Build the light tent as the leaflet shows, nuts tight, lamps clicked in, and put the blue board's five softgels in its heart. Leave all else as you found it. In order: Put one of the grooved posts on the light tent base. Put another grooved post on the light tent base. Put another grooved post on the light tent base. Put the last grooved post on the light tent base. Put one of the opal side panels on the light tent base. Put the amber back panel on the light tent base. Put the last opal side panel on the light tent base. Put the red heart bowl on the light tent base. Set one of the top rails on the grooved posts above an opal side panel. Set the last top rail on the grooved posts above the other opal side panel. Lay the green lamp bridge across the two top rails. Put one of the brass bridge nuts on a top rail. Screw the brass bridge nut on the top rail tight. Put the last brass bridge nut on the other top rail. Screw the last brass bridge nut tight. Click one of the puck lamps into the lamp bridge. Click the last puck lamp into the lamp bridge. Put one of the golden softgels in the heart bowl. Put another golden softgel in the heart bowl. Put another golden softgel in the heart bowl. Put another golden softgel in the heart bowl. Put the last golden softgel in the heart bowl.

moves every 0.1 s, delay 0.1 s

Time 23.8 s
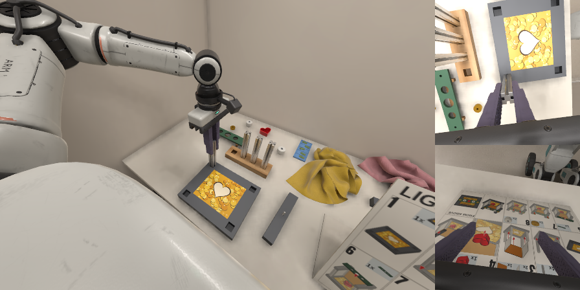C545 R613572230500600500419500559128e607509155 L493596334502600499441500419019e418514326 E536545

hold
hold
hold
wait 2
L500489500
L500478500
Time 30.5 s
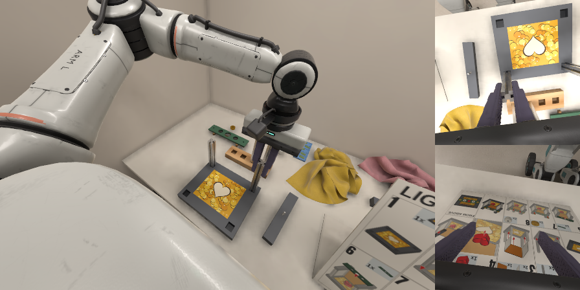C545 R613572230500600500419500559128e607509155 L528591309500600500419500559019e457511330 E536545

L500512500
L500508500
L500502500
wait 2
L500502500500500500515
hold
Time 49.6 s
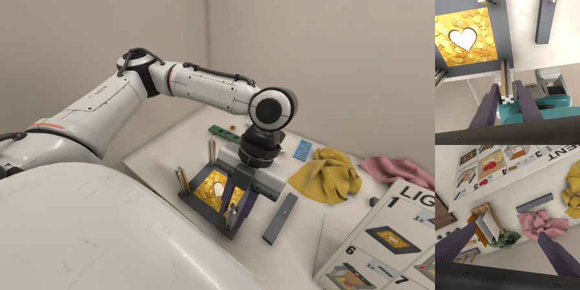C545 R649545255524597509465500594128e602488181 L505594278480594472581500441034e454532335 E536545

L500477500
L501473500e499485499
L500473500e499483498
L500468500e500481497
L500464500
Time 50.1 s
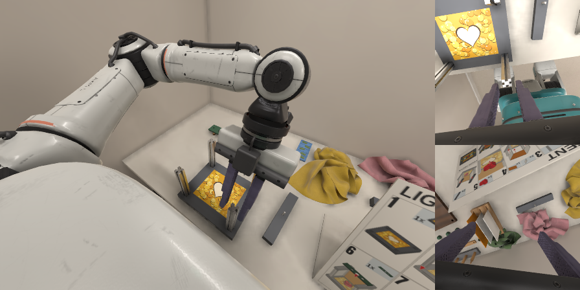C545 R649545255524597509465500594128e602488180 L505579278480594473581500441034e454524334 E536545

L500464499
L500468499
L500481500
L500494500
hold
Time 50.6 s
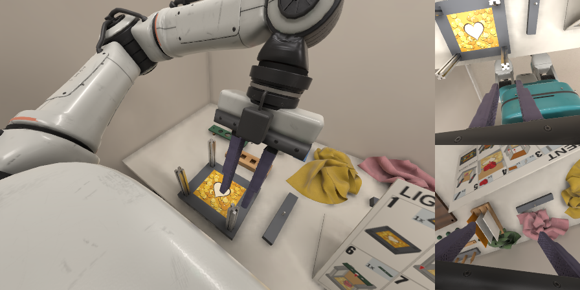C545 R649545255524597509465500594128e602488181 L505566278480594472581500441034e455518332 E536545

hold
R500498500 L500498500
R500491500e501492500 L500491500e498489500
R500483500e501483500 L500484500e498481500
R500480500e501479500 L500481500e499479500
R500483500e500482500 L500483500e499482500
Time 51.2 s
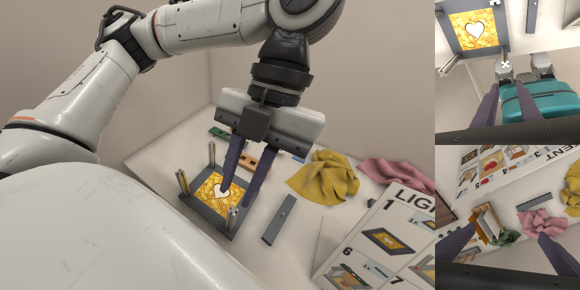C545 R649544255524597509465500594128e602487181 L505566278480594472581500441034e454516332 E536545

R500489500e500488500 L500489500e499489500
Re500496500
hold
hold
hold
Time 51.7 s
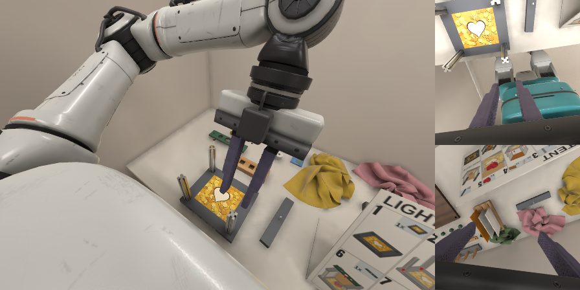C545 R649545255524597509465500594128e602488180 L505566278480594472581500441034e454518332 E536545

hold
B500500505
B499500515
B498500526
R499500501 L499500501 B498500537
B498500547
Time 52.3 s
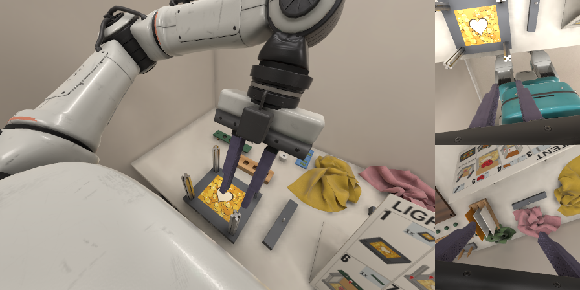C545 R649545255524597509465500594128e603488183 L505566278480594472581500441034e452518332 E536545

R500500502 B497500556
B497500563
L499500500500499500500 B497500569
R499500501 B496500573
B496499575
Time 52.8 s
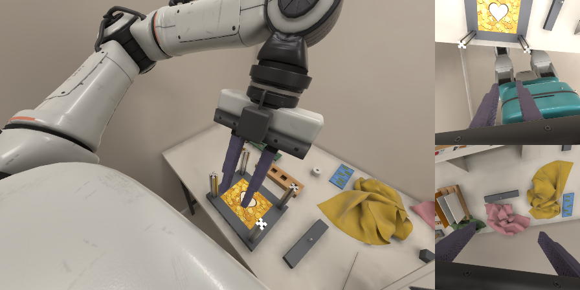C545 R649545255524597509465500594128e603488184 L505566278480594472581500442034e450518331 E536545

B496499576
B496500576
B496500573
B497500569
L500499499 B497500563
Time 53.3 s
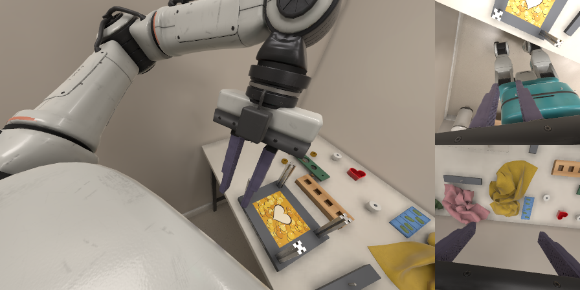C545 R648545255524597509465500594128e603488184 L505566278480594472581500442034e451518331 E536545

R501500499 B497500556
B497500547
B498500537
R501500499 B499500527
L501500500 B499500516
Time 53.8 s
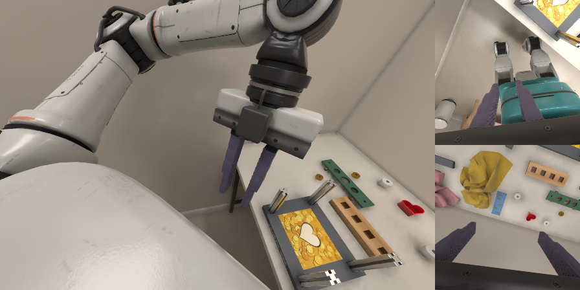C545 R649544255524597509465500594128e602488182 L505566278480594472581500442034e453518332 E536545

R501501498 L501500500500501500500 B499500508
R500500498 B495500511
B488499525
R498499501 B480499542
B474499555
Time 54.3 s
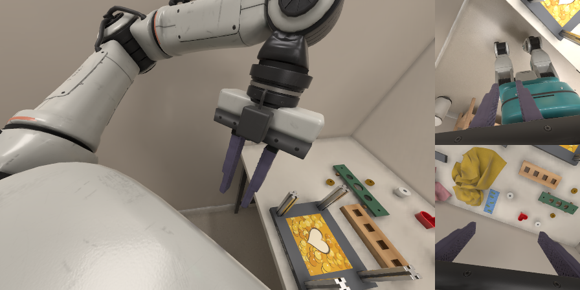C545 R649545255524597509465500594128e601488182 L505566278480594472581500441034e451518330 E536545

R499499501 L498500500 B470499563
B469498567
R500500500 L500500499500499500500 B469498567
R500500500 B472498562
L500500500500500500500 B476498552
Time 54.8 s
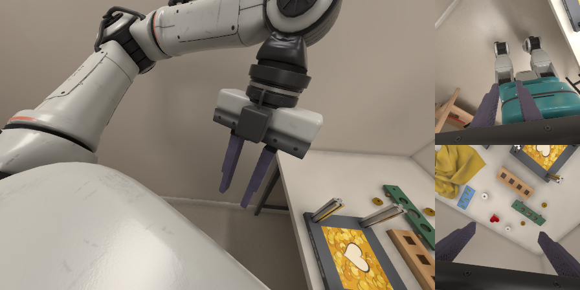C545 R649545255524597509465500594128e602488183 L505566278480594472581500442034e450518330 E536545

B482499540
R502501499 B488500525
hold
R501501499 L502500500
hold
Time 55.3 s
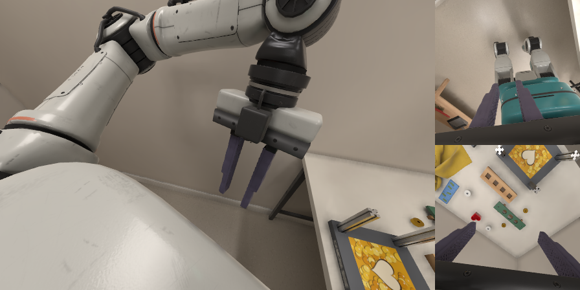C545 R649544255524597509465500594128e602488181 L505566278480594472581500442034e454518332 E536545

hold
hold
E498500
E486498
E464497
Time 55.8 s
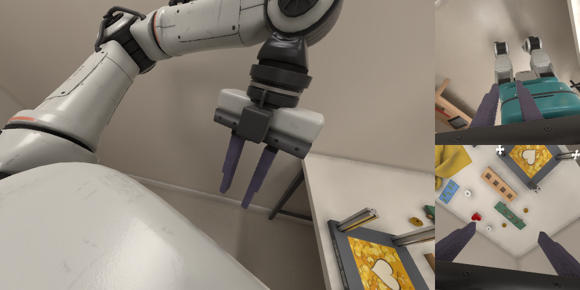C545 R648545256524597509464500593128e602488181 L505566278480594472581500442034e453518332 E536545

E437494
E409492
E384489
E362487
E346486
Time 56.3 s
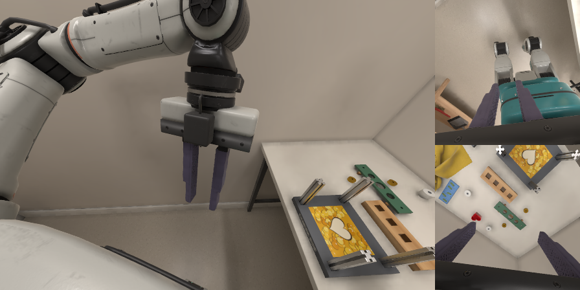C543 R622546316518597518428500570128e612489229 L482567276494594466598500482034e413519304 E511543

E336485
E332485
E335485
E345486
E360488
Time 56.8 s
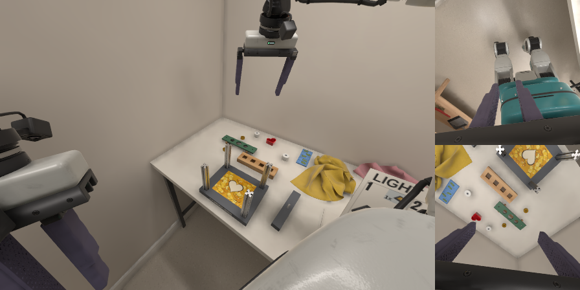C538 R505548380497597525401500488128e566491317 L449569245523594474576500565034e384521208 E459538

E381490
E406492
E435494
hold
hold
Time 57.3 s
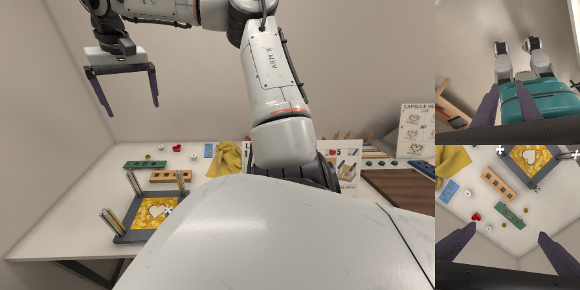C535 R421549359484597520423500436128e506492340 L446570216533594490529500596034e411522150 E427535

hold
hold
hold
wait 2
R515498504499508499460
R531496508499517499460
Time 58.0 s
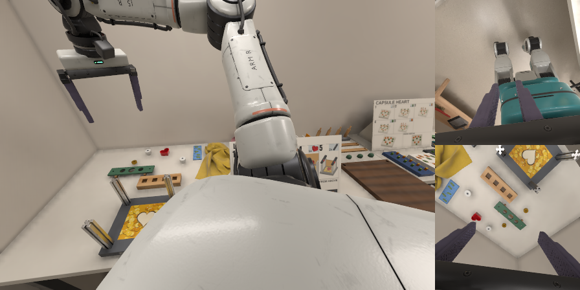C535 R418549357484597519424500435128e504492340 L446570215533594491526500597034e413522148 E425535

R543501511498523499460
R550510512497527498460
R553514513497529498460
R554514513497529499460
R554514513496529499470
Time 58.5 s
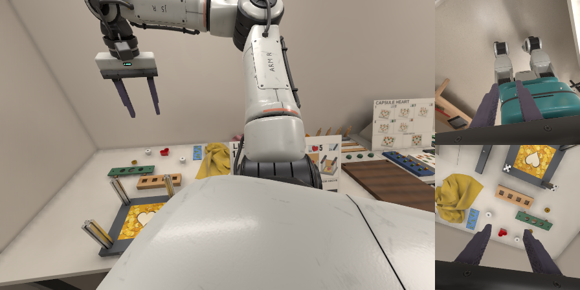C535 R443552363495598520402499478044e523496344 L446570215533594491526500597034e413522147 E425535

R553515513496530499500
R552515515497530499500
R552514516497529499500e535514498
R552514516496529500500e535508492
R551514517497530500500e535507490
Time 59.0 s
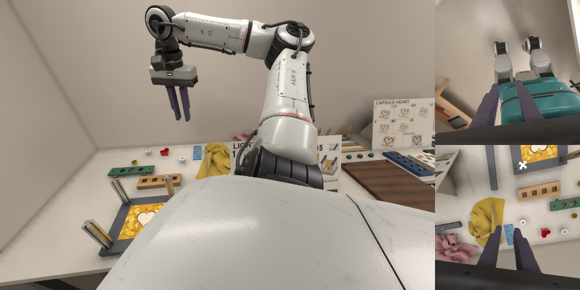C535 R472560371503599513406499533025e544506346 L446570215533594491526500597034e413522147 E425535

R550514520497530500500e531503487
R550514521497529501500
R549513522498529501500
R548513523498529501500
R547514525499528502500
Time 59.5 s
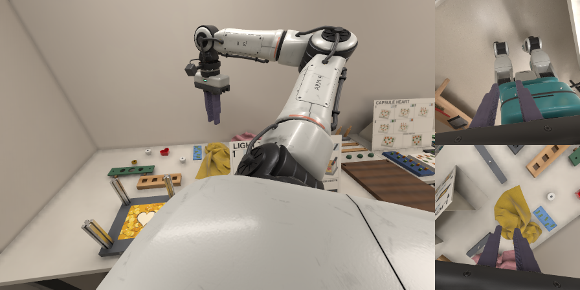C535 R499568382505600504438500578025e559508338 L446570215533594491526500597034e413522147 E425535

R546514526499528502500
R546513525499528502500
R546513524500528502500e513508494
R547513522500528503500
R548514520500529503500
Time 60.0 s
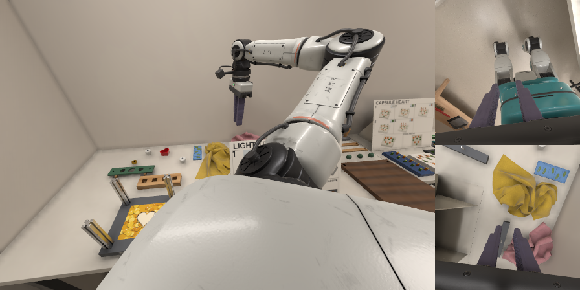C535 R524576396500600500487500599025e567511333 L446570215533594492526500597034e413522147 E425535

R549514517501529502500
R549513515502529502500
R550513512502529503500
R551514509502528503500
R552514507502528502500
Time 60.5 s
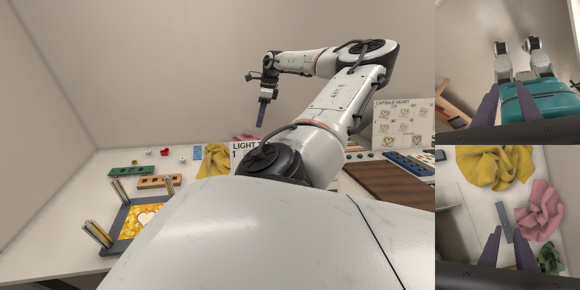C535 R552584404494600502542500591025e573514328 L446570215533594491526500597034e413522147 E425535

R552513505502528502500
R552513502502528502500
R553514500502528501500
R553513499503528501500
R553513499503528501500
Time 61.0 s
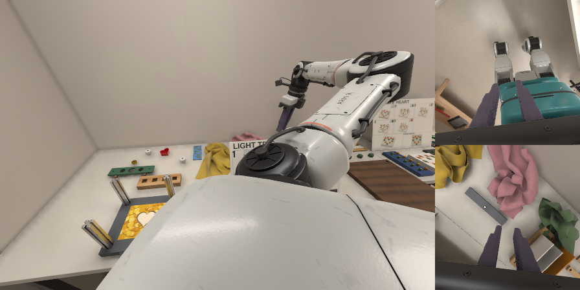C535 R581592405493599509583501555025e578519324 L446570215533594491526500597034e413522147 E425535

R553514499503527500500
R550516499503526500500
R539518499503520500500
R526517499502513499500
R513511500501507499500
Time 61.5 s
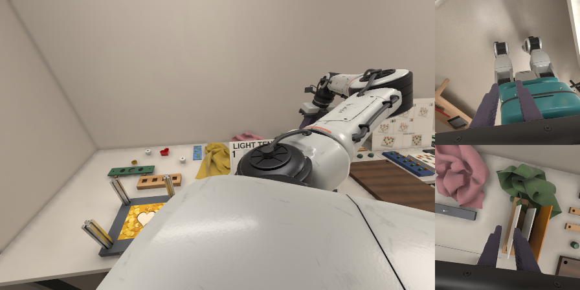C535 R607601405497598517599501513025e581526324 L446570215533594491526500597034e413522147 E425535

hold
hold
hold
R499508501
R499518502
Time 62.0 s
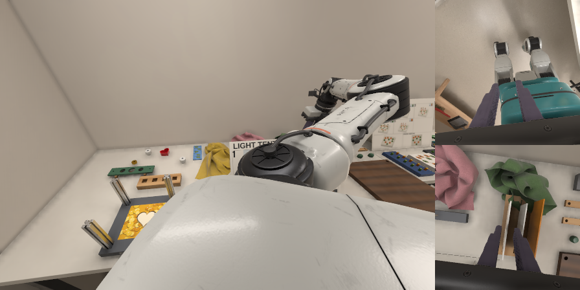C535 R609603405498598518600500509025e581527324 L446570215533594491526500597034e413522148 E425535

R499522501
R500521500
R500516500
R500511500
R500506500
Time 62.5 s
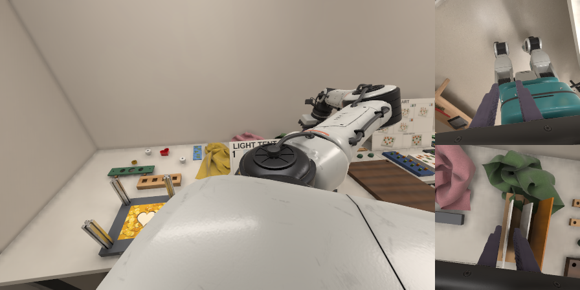C535 R608613405498598518600500509025e582532325 L446570215533594491526500597034e413522148 E425535

hold
hold
R500499500500500500475
hold
hold
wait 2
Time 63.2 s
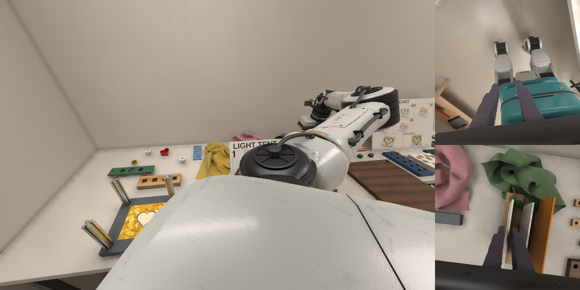C535 R608614405498598518600500509002e582533325 L446570215533594491526500597034e413522148 E425535

hold
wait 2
R500489500
R499476500
R497469500499499500500
R493467502500496500500
